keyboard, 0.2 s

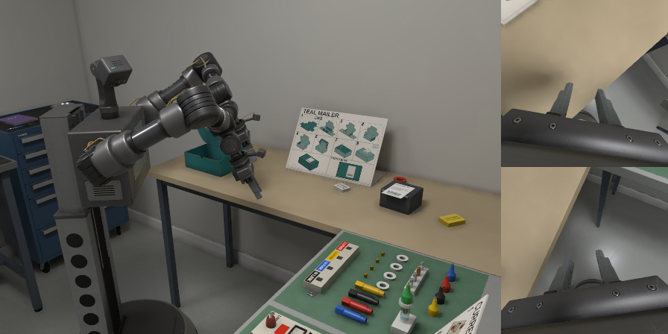R 7 638 1378, 44 90 0, 1 0 -100, 40. L -6 586 1612, 43 90 0, 1 0 -100, 40. Base. Camera 1607, -1 37 93, 100 3 0

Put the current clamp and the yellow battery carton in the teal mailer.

B 0 0 -4.9
